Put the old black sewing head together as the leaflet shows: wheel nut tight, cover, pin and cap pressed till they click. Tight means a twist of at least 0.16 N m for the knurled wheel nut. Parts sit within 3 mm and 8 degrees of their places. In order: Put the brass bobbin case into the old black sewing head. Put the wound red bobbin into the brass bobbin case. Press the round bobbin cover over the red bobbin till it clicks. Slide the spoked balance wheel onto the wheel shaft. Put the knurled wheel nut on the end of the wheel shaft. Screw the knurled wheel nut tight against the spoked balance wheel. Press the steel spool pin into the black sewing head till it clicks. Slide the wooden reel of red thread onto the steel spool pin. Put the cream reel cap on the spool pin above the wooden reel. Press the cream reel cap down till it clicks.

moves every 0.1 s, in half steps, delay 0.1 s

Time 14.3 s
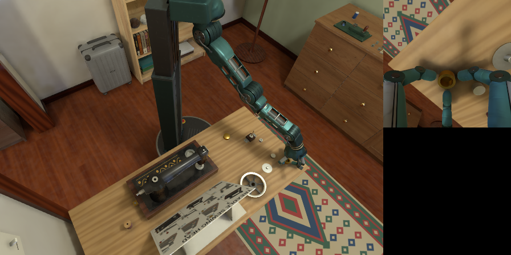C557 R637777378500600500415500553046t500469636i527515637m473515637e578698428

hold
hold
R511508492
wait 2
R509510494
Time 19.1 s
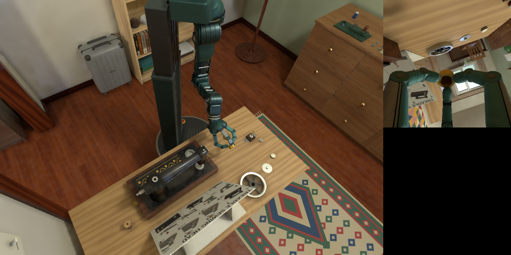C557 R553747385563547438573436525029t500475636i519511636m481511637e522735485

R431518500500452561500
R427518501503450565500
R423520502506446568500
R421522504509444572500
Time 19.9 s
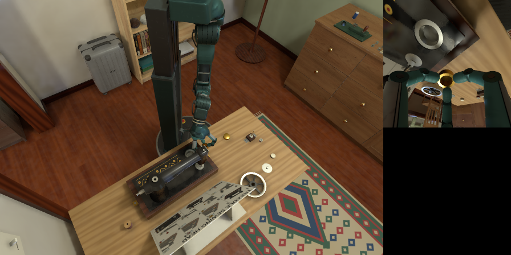C557 R520755387523596484562498578029t500475636i519511637m481511637e523735466

R460504502518468539500i493495496m508494495
R471502500514476530500i493495496m508494495
R485502499508488517500i493495496m508494495
R498502498i493495495m508494494
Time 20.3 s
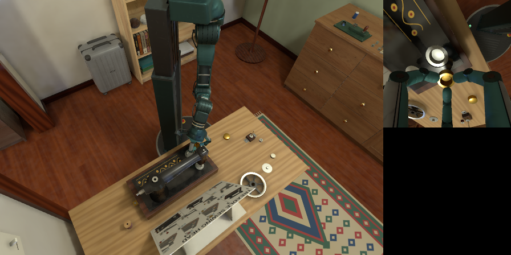C557 R513755388503600496547502588029t500476636i519511637m481511637e523735461

Ri492494495m508493494
R502502500500500500500i492494495m508493494
Rm508493494
Ri492494494m508493494
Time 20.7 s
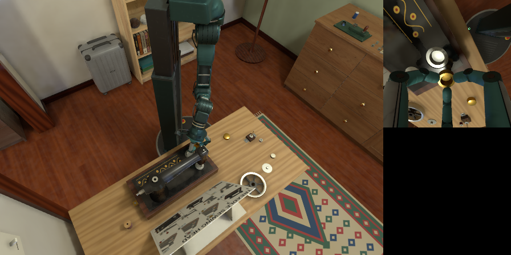C557 R513755388503600496547502588029t500476636i519511637m481511637e523735461

Ri492494494m508493494
Ri492494494m508493494
Ri492494494m508493494
Ri492494494m508493494
R502504498i492494494m508493494
R489512488t500507497i492494494m508493494
R477522476i492494494m508493494
R469532470i492494494m508493494
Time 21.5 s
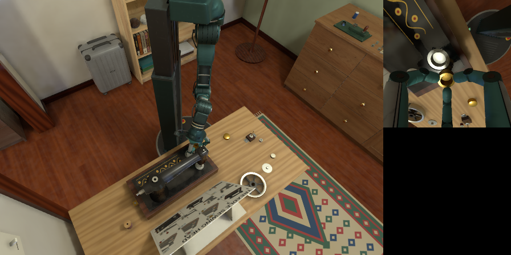C557 R510757386503600496547502588029t500476636i519511637m481511637e523735459

R469534470i492494494m508493494
R479530480i492494494m508493494
R494526491i492494494m508493494
R502522500i492494494m508493494
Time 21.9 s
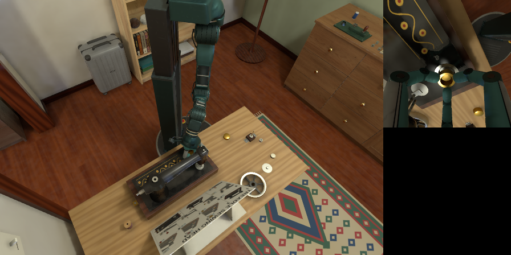C557 R506763382503600496547502588029t500476636i519511637m481511637e522734458

R502520502i492494494m508493494
R502512500i492494494m508493494
Ri492494494m508493494
Ri492494494m508493494
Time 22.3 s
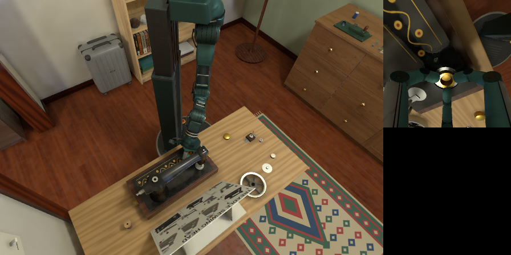C557 R505765382503600496547502588029t500476636i519511637m481511637e522734459

Ri492494494m508493494
Ri492494494m508493494
Ri492494494m508493495
R502502500i492494494m508494495
R500500500i492494494m508494495
Ri492494494m508493494
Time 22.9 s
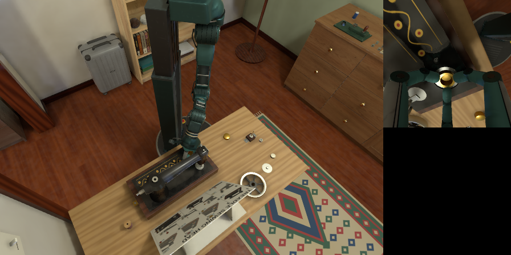C557 R505765382503600496547502588029t500476636i519511637m481511637e522734459

R502500500i492494494m508493494
Ri492494494m508493494
Ri492494493m508494494
Rt500504497i494496496m505496496
Rt500501499i499499499m501499499
R502502500500502500500t500499500i501500500m499500500
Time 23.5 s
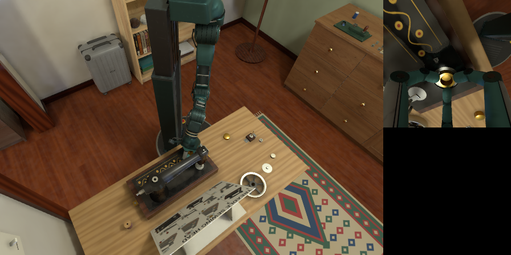C557 R505765382503600496547502588029t500476636i519511637m481511637e522734459

Rt500498500i502501500m499501500
R502498500500500500500t500497500i502501500m498501500
R502480502t500497500i505503500m495503500
R509466506498500500500i504502500m496502500
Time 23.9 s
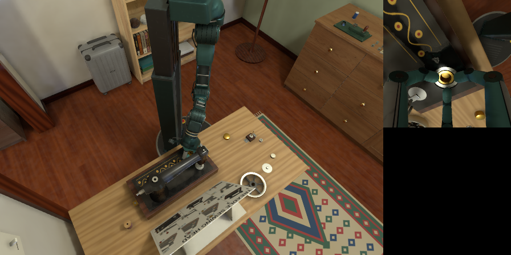C557 R505764382503600496547502588033t500473636i521512637m480512637e522734459

R530470518494506501500
R556484535488510500500t500500501
R581498547479512498500
R598506551473512495500t500501500i500500499
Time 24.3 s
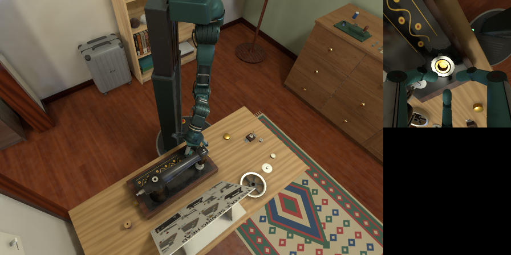C557 R513758387503599489552508585039t500472637i524514637m476514637e524736468

R604508548472512492500
R605508544475510487500
R608510537482508481500
R611508532490506480500
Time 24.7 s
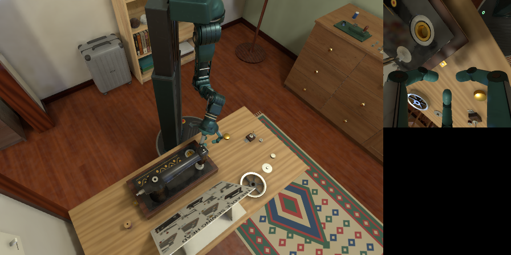C557 R534759396507595469559521578038t500473636i524514636m476514637e519735484

R614504528498504482500
R617500525503502483500
R617498523507500484500
R617494521507498486500
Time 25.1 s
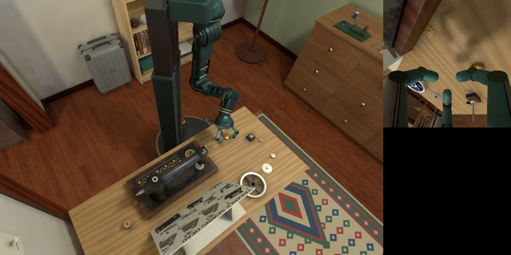C557 R557759402517593466563515576038t500473636i524514636m476514637e520736477

R616490519508494490500
R616486519509492492500
R614482519514490499500
R615488521518488507500
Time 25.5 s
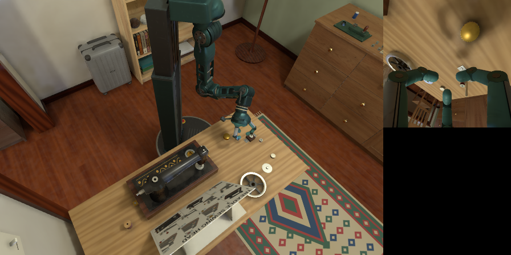C557 R581756407524593472561508579038t500473636i524514636m476514637e534735467

R610508526522488516500
R595534527522490520500
R569560518520494516500
R544574505512500510500
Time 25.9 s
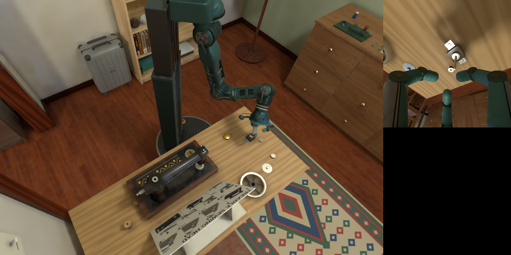C557 R602759413515598488555502584038t500473636i524514636m476514637e552730460

R526570497507504505500
R517552494
R509528496
R505512497500500500500
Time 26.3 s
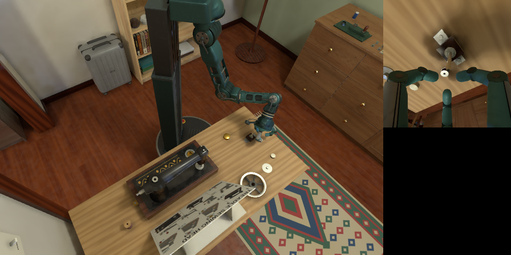C557 R606771413511599492556500583038t500473636i524514636m476514637e554729460

hold
hold
R505510493506500507500t500503500i497498500m503499500
R508518488511500514500t500502499i497499499m503498498
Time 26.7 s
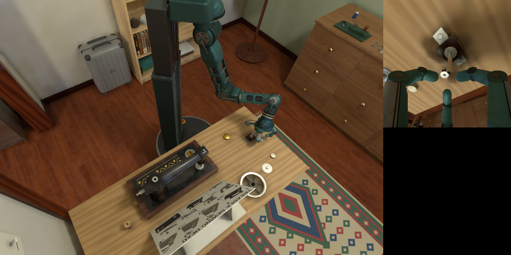C557 R606771413511599492556500583038t500473636i524514636m476514637e555728459

R511526485511500516500t500501500i499499500m502499500
R510528488509500514500t500501499i498499499m502499499
R507526494506500509500t500503499i495497498m505497498
R504522497t500499500i499500500m501499500
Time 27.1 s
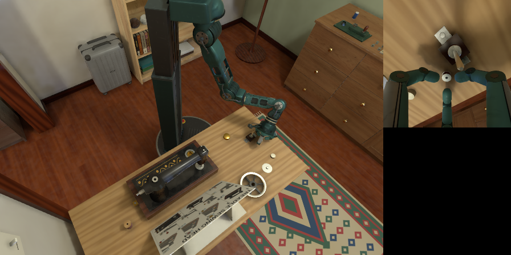C557 R608776410500600500556500583032t500475636i521512636m479512636e561725455

Rt500500501i501501501m499501501
hold
hold
hold
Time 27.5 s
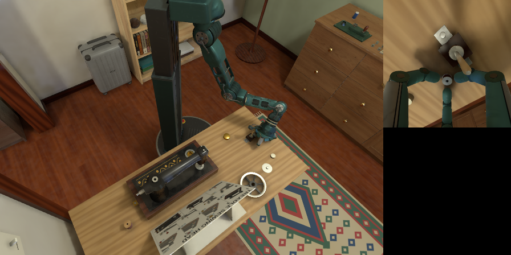C557 R607778411500600500556500583031t500476636i521512636m479512636e561725455

hold
R504506499
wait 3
Rt500505500i496498500m504498500
hold
